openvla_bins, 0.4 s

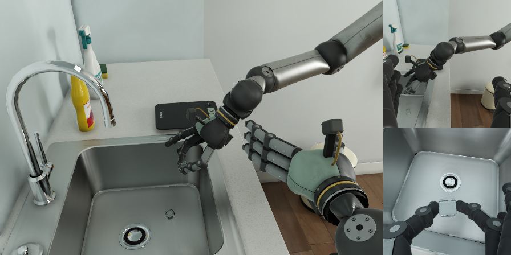R -17 94 847, -65 74 19, -36 -51 78, 19, tips 0 -19 144, 23 82 144, 0 18 146, -23 82 144. L 173 16 565, -11 -48 87, 99 -4 11, 126, tips 0 76 145, 23 -74 147, 0 -74 147, -23 -74 147. Camera 596, -1 -84 -54

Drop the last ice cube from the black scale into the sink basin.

118 158 134 127 128 127 8 128 128 128 128 128 128 128 128 128 128 128 128 128 128 128 128 128 128 255 128 128 128 128 128 128 128 128 128 128 128 128
